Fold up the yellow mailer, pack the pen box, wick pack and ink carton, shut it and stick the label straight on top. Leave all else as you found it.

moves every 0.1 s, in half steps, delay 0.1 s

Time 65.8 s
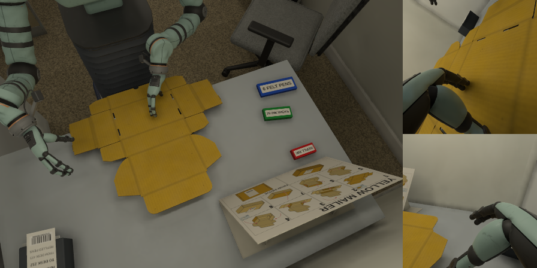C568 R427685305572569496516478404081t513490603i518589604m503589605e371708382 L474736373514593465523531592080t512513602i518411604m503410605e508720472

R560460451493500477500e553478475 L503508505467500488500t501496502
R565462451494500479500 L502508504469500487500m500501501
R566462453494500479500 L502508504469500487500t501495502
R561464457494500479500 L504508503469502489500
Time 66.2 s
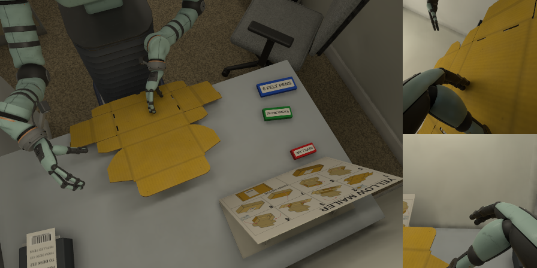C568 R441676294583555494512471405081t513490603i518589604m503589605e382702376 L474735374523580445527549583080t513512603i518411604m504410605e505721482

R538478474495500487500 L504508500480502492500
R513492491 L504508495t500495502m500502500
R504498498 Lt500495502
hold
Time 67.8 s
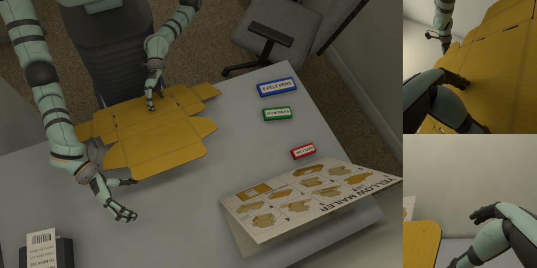C568 R471689281586550492509469405081t513490603i518589604m503589605e395688368 L474735375525575439529554579080t512512603i518411604m503409605e504722485

R508484512e494504501 L505508488521500510500t501491503
R501488506e494504501 L505508488526502511500m501506502
R500496504 L505508488529502512500
R500498504 L505510488529500512500t502491503m502506502
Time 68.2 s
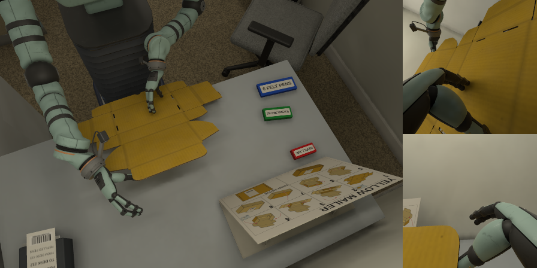C568 R472687283586550492509469405081t512490603i518589604m503589605e394689368 L474735374518587454525541588080t512511603i518411604m502409605e507721477

R498498505 L505510488531500511500
R497500508t502500500 L506510490532500510500m502506502
R497500511 L504510491535500511500m502507501
R493502513t502499500 L503510492535500511500t502491502
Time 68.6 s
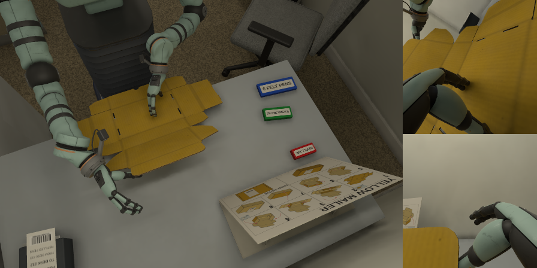C568 R472687285586550492509469405081t512490603i518589604m503589605e393691370 L475736373510596475522522595080t513511603i518411604m503409605e508720468

R492502515t502499500 L501510493535500511500
R491502518 L502510495537500510500
R491500522e479516506 L502508495536502509500m502507502
R489480539502492504500t502499500e464512500 L503504496526512498500t501492502m502508502
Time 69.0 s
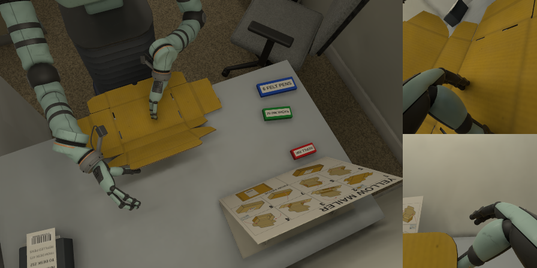C568 R470688288586550492509469405081t513490603i518589604m503589605e390695372 L475736372502600500522500598080t514507604i518411604m503410604e507718457

R484458560504484507500 L505504497514522488500t500497501
R482452570505478509500 L506506499508528485500t499505499m502507503
R482454574503476510500 L510508502502530483500t499507498
R483460576497474515500 L510508502497532481500
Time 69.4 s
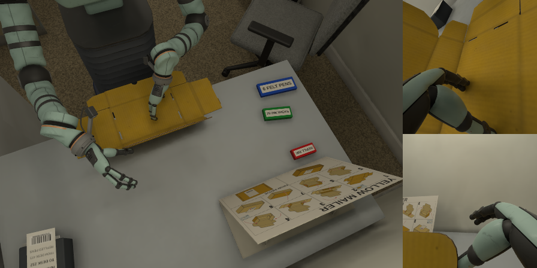C568 R466680303583555505524472407081t513490603i518589604m503589605e382698372 L477735371512599501539494592080t514507604i518411604m503412605e511715453

R486466577492470520500 L509510500496532479500m502504502
R488474578489470522500 L507510501496530479500t499502500
R488480578486470521500 L507510501494528479500
R489484580485470519500 L509508500492526480500m502502501
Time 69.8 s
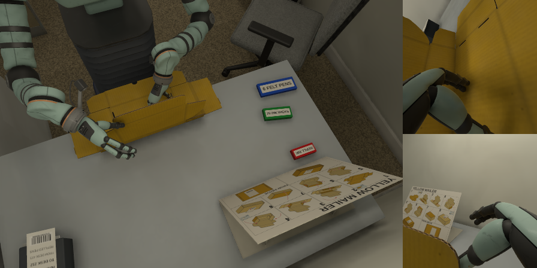C568 R463675320571568515547469417081t513490603i518589604m503589605e374696370 L479736370526596489558494581080t513511603i518410604m503414606e516713453

R491488579485470519500 L509508500490526480500m502501501
R491494579484470517500t500498499 L509508500487526480500m502500501
R489500580481470516500e478498500 L506508499486526478500m502499500
R487506581480470515500e480504506 L506508499484524477500i501502501m501498500
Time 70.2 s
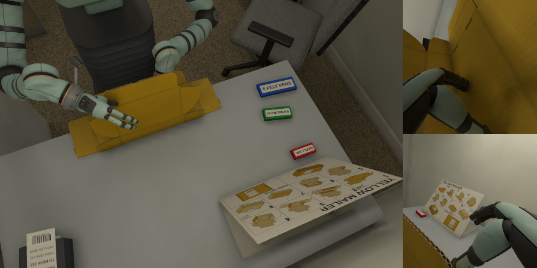C568 R460674337558579519567466434081t513490603i518589604m503589605e368695369 L480736369535589472572494570080t513511603i517409603m504414607e520711456

R487510581480470513500e479504506 L506508499482522478500m501497500
R487514581479472511500e478506509 L506508499483522480500i502504501m500497499
R487520581479472511500e480512513 L506508499481522481500i503504502m499498499
R487526579478472509500e480516517 L506508499479522481500i503505502
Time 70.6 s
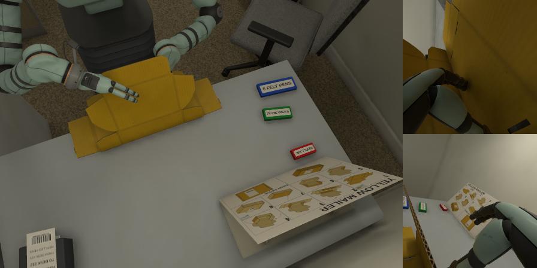C568 R456678355547587516582463456081t513489603i518589604m503589605e363697372 L481736368540578452581494558080t513511603i515408603m504411606e524710460

R484530578477472507500e478522523 L508508498478522480500i504506502
R483534576476472506500t501499499e479526529 L506508499478520480500i504506503
R482540574475472504500t501500499e478530536 L506508499477518482500i505507503
R481544573476472501500e475534544 L507508501477516482500i505508503
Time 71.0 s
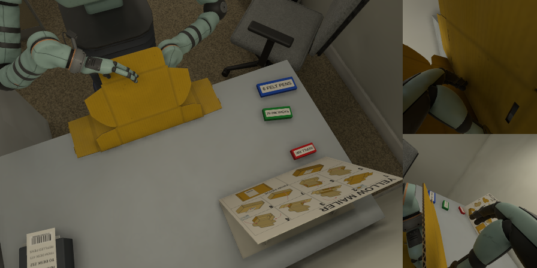C568 R452686372541591507590461482081t513489602i518589604m503589605e358703378 L482736367539563433589493546080t513511603i514408603m504411606e528708465

R484544565478474500500t500501500e475534547 L505508502479512486500
R489528539487484500500t501502501e484520531 L504506503488506490500i506508503
R497504508t499503501 Li506509503
R509472473502500499500t501503501 L504504500506500499500
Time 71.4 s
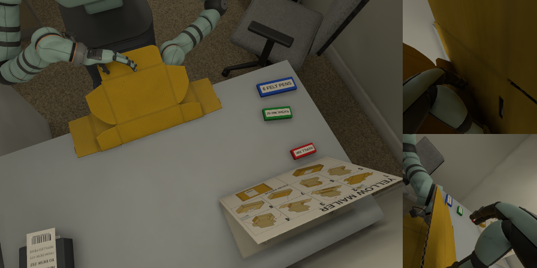C568 R449692380541591502591459498081t513492603i518589604m503589605e354708385 L482736367539553424591493542080t513511603i514409603m504411606e528709468

R518446443505504497500t503502500 L504504498511500503500i507509503
R523440430504506495500e529460447 L505504497519498506500
R523442427504506494500e534464456 L505504497524498508500i507509503
R524450425502506495500e533466463 L505502497529498508500i508509503
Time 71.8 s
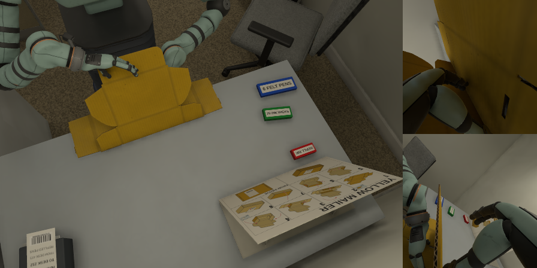C568 R454681366543590504590457494081t515494603i518589604m503589605e360699373 L482736366534563431591496541080t513511603i515410604m504411606e531706464

R526456419503506496500e535466467 L505502497530496507500
R527464417503506496500e537470472 L505504497531496509500i508509503
R527472417502506495500 L505504497534498509500i509509503
R529480413502506495500t499500500 L505504497534498509500
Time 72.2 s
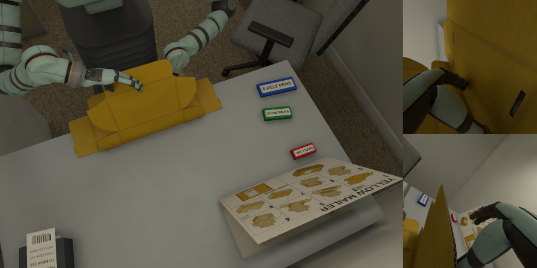C568 R460673347546589505588455489081t515494603i518589604m503589605e368692367 L482736366528580447591496542080t513511603i516410604m504411606e535699456

R529488408502506495500t499499500 L505504497533498508500i509510502
R531496408502506495500t498499500 L504506498533498508500
R530504406500506496500t498497500e554478488 L504506500533498508500i508510502
R527510408500506496500t499497500 L504508500533500508500i508511503
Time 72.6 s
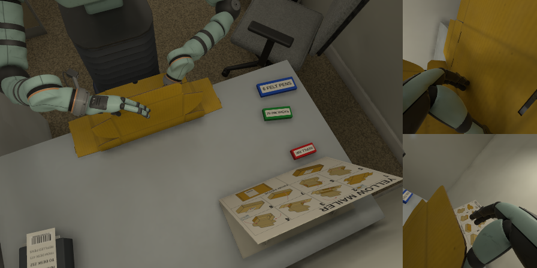C568 R467672327549587505586452485081t514493603i518589604m503589605e378686363 L483736365520592466590496542080t513511603i518411604m504411606e537693448

R517516410t499497500 L504508500533500508500i507512503
R492518419499504498500 L504508500530500507500i506513503
R463518427499504498500 L503510501527500509500i504515503
R441512442 L504514503521500510500i503516503
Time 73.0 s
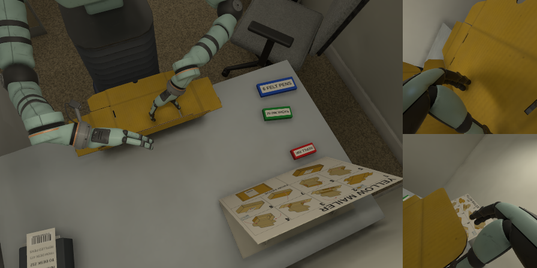C568 R466676308551586505585450483081t513490603i518589604m503589605e383679360 L483736365510598486591497542080t513511603i522412604m504411605e537688442

R434506460 L505518504514502511500i502515503
R458500479 L503518505509502504500i502513503m500499500
Li501512503m500498500
R500498500 Li500512502
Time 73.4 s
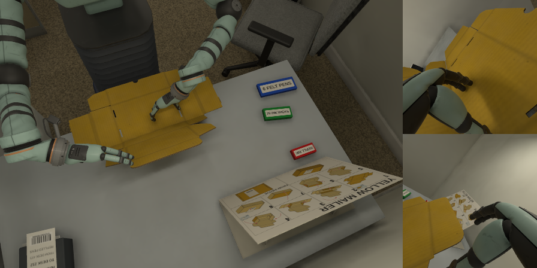C568 R457677302552586505585450483081t513490603i518589604m503589605e380678359 L483736365502600491591502542080t512511603i523415606m503412605e536689442

Li500511502
L502514504504502494500t501500500i499511502
Li499511502m500497500
R500498500 Li498511502
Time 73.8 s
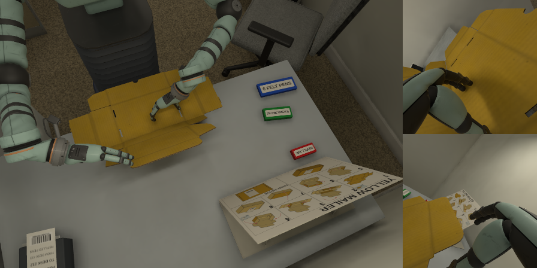C568 R457677302551586504585450483081t513490603i518589604m503589605e380678359 L483736365502600491591502542080t512511603i522415606m503411605e536689442

R501498497 Lt501499500m501497500
L502514504i497511502
Li497511502m501497500
Li496511501
Lt502499500m501498500
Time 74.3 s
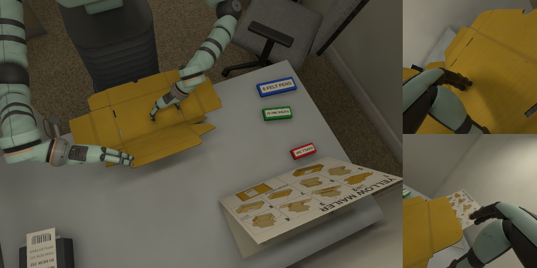C568 R457677302551586504585450483081t513490603i518589604m503589605e380678359 L483737365502600491591502542080t512511603i521415606m503410605e536689442

Li496511502
Li496513502m502499500
Lt502499500i496513502
Lt502497501i496511502m501501501
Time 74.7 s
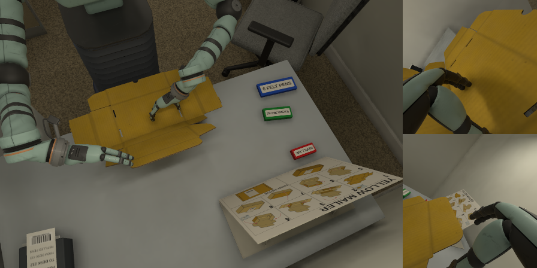C568 R457677302551586504585450483081t513490603i518589604m503589605e380678359 L483737365502600491591502541080t512510603i518416605m504408605e536689442

Li497511502
Lt502496501m499502500
Lt502495501i499509501
Lt502494501m499503500
Lt502496501
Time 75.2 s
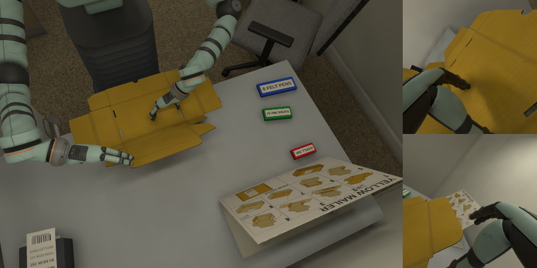C568 R457677302551586504585450483081t513490603i518589604m503589605e380678359 L483736365502600491591502541080t513509603i515417606m504409605e536689442

hold
Li501508502m500502501
hold
Li502508502
Lm499503500
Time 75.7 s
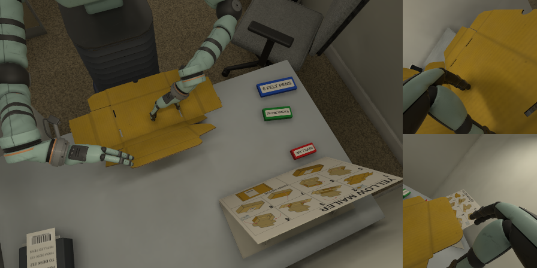C568 R457677302551586504585450483081t513490603i518589604m503589605e380678359 L483736365502600491591502542080t514508603i515418606m503410605e536689441

Li502508501
Lt501497500i503507501
hold
Lt500497500
Li503509502m500501501
Lm500500501
Li504509502
Li504508501
Lt499498500
Lm500499500
hold
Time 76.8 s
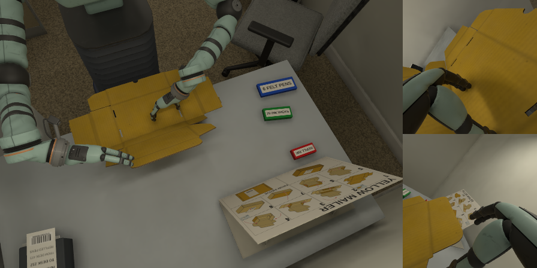C568 R457677302551586504585450483081t513490603i518589604m503589605e380678359 L483736365502600491591502542080t514507603i518418606m504411605e536689442

hold
Lt498498501i503509502
Lm500499500
hold
R483500515496500497500 Lt498498500
R455502543492502493500
R434500563489504488500
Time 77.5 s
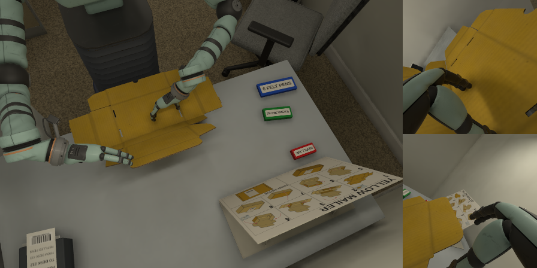C568 R455677304552585502584449484081t513490603i518589604m503589605e374684362 L483736365502600491591502542080t514507603i518418606m504411605e536688441

R427502569488504486500 Lt497498500i503508501
R429502568488504486500e434568556
R431502567489502488500e442560561
R446514570491500491500
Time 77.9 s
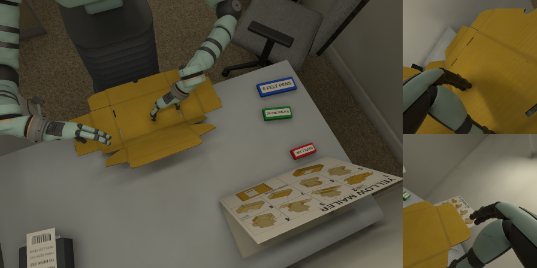C568 R439677318561579492578439485081t513490603i518589604m503589605e358699374 L483736365502600491590502543079t513507603i518418606m504411605e536689442

R471536575494498496500
R488550578496496502500
R496554576497496504500 Lt499499500i502508502
R497556578496496505500e487546572
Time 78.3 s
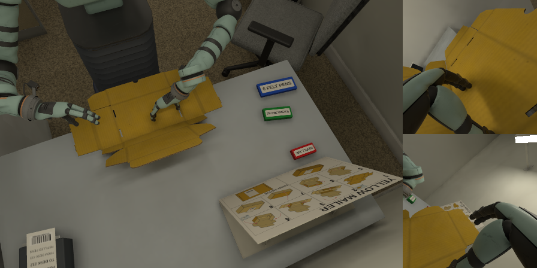C568 R433686334562578488577437489081t513490603i518589604m503589605e350709388 L483736365502600491590502543079t513506603i518418606m504411605e536688441

R497556578495496503500
R496556576497496504500 Lt500499500
R494554575497496504500 Li503507501
R495554577496496505500e492528585
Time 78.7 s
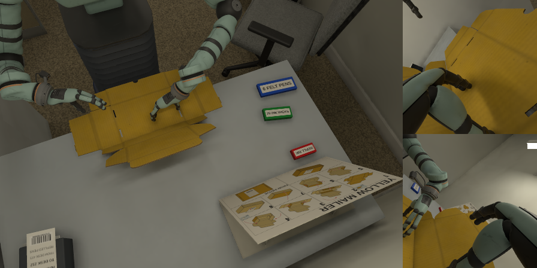C568 R431698351560579487579438493081t513490603i518589604m503589605e347717406 L483736365502600491591502542079t512506603i517418606m504411605e536689441

R496554576496496505500e496524589 Li503506501
R496556576497496504500e497518594
R496554576496498502500 Li503506501
R505548576493500495500 Lt501499500
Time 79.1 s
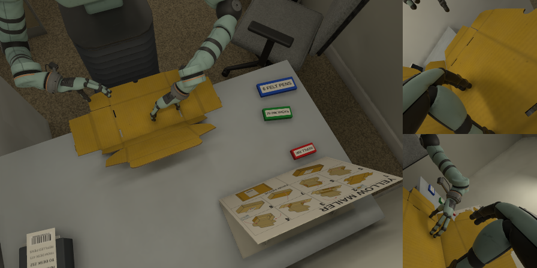C568 R430711368559579485580440497081t513490603i518589604m503589605e346722428 L483736365502600491591502542079t513506603i518418606m504411605e536689441

R518538574486502482500 Li503505501
R527532574483504475500e516488622
R529530575481506472500e495474604 Li502506501
R528530576481506472500e486470586
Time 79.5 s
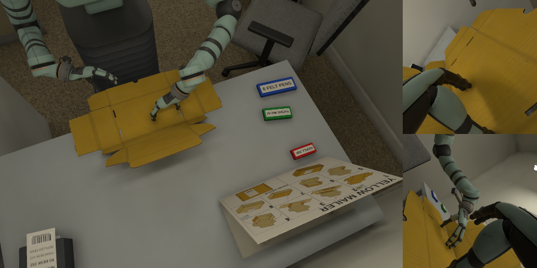C568 R435719385569568475571429502081t513490603i518589604m503589605e348719454 L483736365502600491591502542079t513506603i518418606m504410605e536688441

R527532574481506472500e492470572
R521524554485504479500e501478549
R510510524491502491500e501490520 Li502507502
Lt502500501
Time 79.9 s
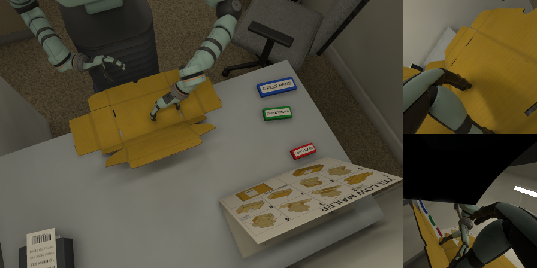C568 R440725398578551465557418507081t513490603i518589604m503589605e348714466 L483736365502600491591502542079t513506603i517417606m503410605e536688441

Lt502500500i503506501
hold
Li503504500
hold
